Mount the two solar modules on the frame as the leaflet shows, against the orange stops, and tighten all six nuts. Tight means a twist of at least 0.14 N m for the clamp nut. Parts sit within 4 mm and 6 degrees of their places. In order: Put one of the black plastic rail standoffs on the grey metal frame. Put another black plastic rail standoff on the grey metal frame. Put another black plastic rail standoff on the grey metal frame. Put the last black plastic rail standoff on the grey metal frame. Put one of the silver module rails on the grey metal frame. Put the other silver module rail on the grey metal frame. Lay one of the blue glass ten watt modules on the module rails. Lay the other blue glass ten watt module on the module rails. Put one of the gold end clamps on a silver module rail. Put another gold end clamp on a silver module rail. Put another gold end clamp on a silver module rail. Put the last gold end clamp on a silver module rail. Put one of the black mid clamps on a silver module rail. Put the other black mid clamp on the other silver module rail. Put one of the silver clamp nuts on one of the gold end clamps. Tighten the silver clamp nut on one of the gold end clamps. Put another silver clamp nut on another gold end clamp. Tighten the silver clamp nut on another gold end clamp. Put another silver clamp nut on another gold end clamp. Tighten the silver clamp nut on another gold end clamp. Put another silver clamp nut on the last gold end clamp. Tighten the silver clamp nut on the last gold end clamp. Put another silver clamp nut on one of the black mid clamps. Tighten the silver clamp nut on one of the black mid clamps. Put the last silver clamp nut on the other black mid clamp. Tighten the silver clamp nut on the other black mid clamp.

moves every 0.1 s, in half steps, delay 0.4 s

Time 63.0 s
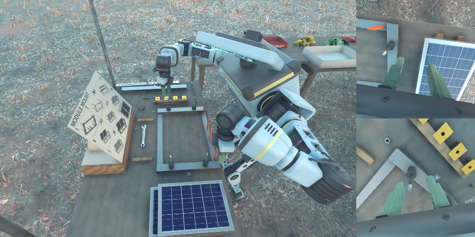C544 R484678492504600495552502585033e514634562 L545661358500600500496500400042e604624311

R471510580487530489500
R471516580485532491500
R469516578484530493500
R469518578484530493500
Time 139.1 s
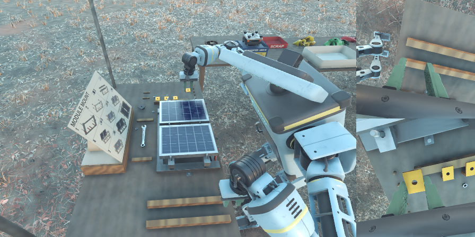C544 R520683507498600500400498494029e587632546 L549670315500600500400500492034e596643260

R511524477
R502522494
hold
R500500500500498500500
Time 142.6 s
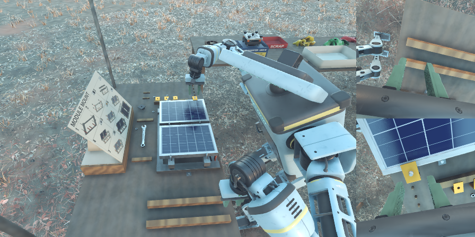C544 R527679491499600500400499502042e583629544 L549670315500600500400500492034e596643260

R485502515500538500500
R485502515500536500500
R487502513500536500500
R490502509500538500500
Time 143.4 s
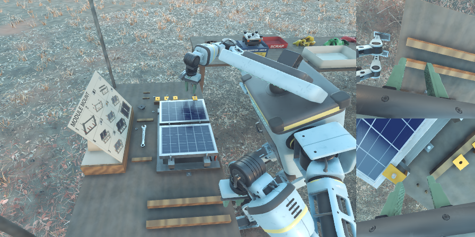C544 R522678496500600500416499554042e582628544 L549670315500600500400500492034e596643260

R489508511500538500500
R489508511500536500500e498494498
R489508511500536500500
R487508513500538500500
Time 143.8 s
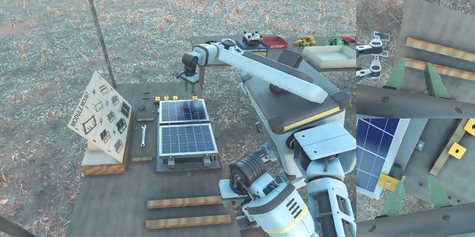C544 R520679498500600501434499575042e581628543 L549670315500600500400500492034e596643260

R485512513500538500500
R487510513500536500500
R489510511500536500500
R489508511500536500500
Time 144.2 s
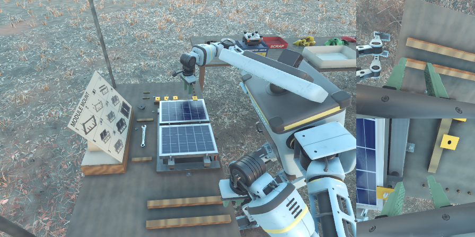C544 R517681500500600500458500591042e581628543 L549670315500600500400500492034e596643260

R489510511500538500500
R489510511500538500500
R487510513500536500500
R485510513500536502500
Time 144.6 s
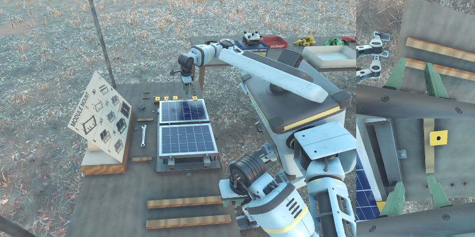C544 R515683503501600500484500599042e580629543 L549670315500600500400500492034e596643260

R485510513500536502500e496494496
R487510513500536500500
R487510513500538500500
R487512513500538500500
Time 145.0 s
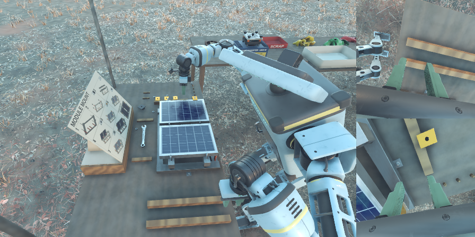C544 R512685505501600500512500599042e579629543 L549670315500600500400500492034e596643260

R487510513502536500500
R487508511502536500500
R487510511500538500500
R487510513500538500500
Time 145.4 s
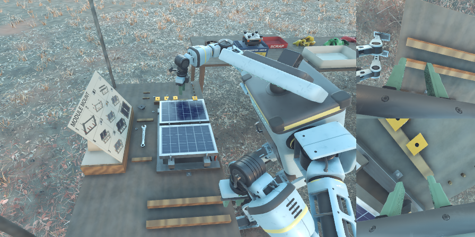C544 R509688508500600499539501592042e578628542 L549670315500600500400500492034e596643260

R487510513500536502500
R487510513500536502500
R489510513500538500500
R487510511500538500500e492494494
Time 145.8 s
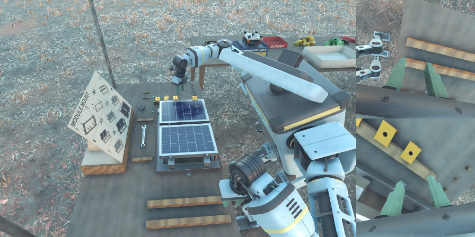C544 R506690511500600499563500578042e576629541 L549670315500600500400500492034e596643260

R487510511500536500500
R487508513500536500500
R489510513500536500500
R487510511500536502500
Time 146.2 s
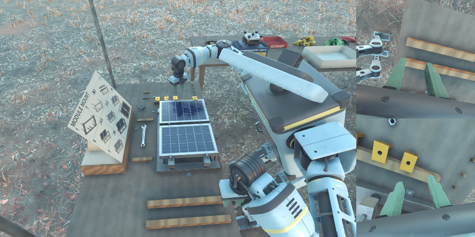C544 R503692513500600499582501557042e575630541 L549670315500600500400500492034e596643260

R487510511502538502500
R489510511502538500500
R491512511500534500500
R492518508500522500500
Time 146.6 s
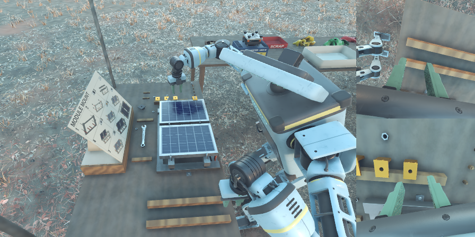C544 R500694516500600499594501533042e573629540 L549670315500600500400500492034e596643260

R496522504
R498516502
hold
hold
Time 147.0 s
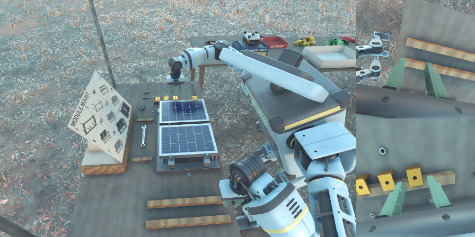C544 R498697518499600500600501507042e572630539 L549670315500600500400500492034e596643260

hold
R500514498e496496498
R500528498 Le498506500
R498532498
R500530500
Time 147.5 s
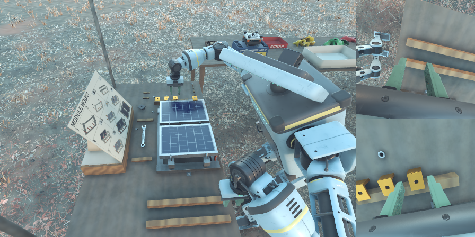C544 R498699519499600500600501506042e571631539 L549670315500600500400500492034e596643260

R498520500
R502518500
R500510500
R500504500
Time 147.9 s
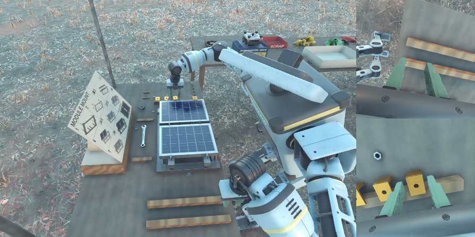C544 R497705518499600500600501506042e570632538 L549670315500600500400500492034e596644260

hold
R500500500500500500460
R500500500500500500460
R500500500500500500466
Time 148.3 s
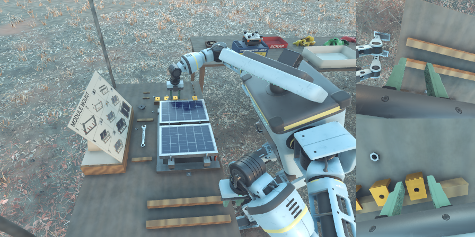C544 R497708518499600500600501506042e569633538 L549670315500600500400500492034e596643260

hold
hold
hold
R500474500e502488502
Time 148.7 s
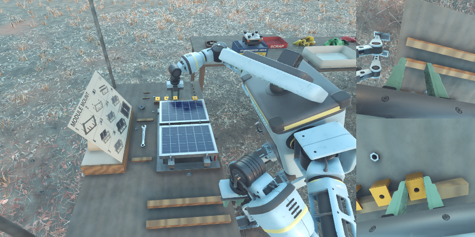C544 R497708518499600500600501506029e569633538 L549670315500600500400500492034e596643260

R500446498e508480506
R503430488500494500500e508478502
R508430473500484498500
R510436459500474500500
R513446447500466500500
R516452439500464498500
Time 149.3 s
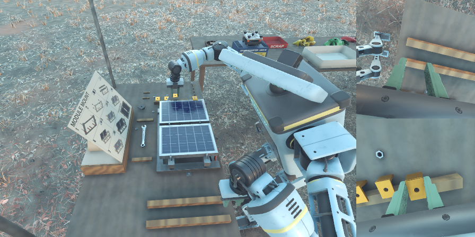C544 R497700518499600500600501507029e570631538 L549670315500600500400500492034e596644260

R518450433498462498500
R518454431498462500500
R518460435500464500500e487478489
R515472441500464500500e485478487
